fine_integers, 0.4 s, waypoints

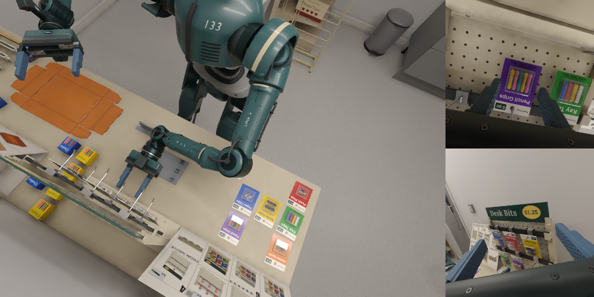R 483 -149 411, 65 76 1, 76 -65 1, 110. L 558 93 111, 96 22 -15, -23 97 -1, 60. Base. Camera 542 391 878, -36 -19 -91, -63 77 9
48325,-14911,41079,-16970,-7885,-17217,10993,55819,9271,11094,-2069,17119,1556,5951,0,0,0

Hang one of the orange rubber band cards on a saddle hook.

48318,-14906,41094,-16972,-7884,-17219,10993,48839,12011,10839,-2224,19202,1431,5951,-1,2,0
